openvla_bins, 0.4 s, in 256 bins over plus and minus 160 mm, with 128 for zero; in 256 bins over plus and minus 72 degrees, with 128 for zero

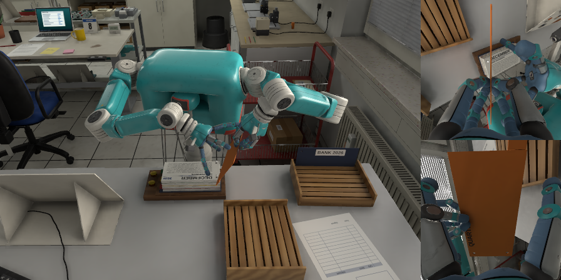R 51 34 1027, 84 53 8, -13 6 99, 126, tips 0 -95 107, 95 0 109, 0 95 109, -93 0 110. L 90 12 996, -45 64 62, -78 4 -62, 2, tips 0 8 122, 7 0 122, 0 -7 123, -8 0 123. Base. Camera 1583, -2 -82 -57

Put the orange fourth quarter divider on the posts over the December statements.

135 132 129 128 128 128 255 128 128 128 128 128 128 128 128 128 128 128 128 127 128 129 127 129 129 0 128 128 128 129 128 129 127 128 128 128 128 128 128 128 128
